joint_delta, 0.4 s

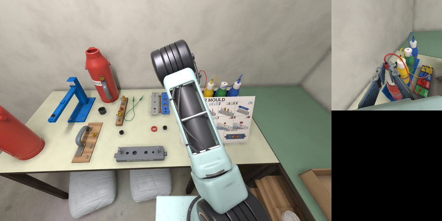R joints -25 53 -23 83 -80 36 127, 777 -76 287, 64 -64 -43, -71 -71 -1, 13. Torso joints 427. Base. Head 0 47. Camera 0 135 783, 68 0 -73, 0 -100 0

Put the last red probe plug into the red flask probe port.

R500509498500496497510487 B500500500
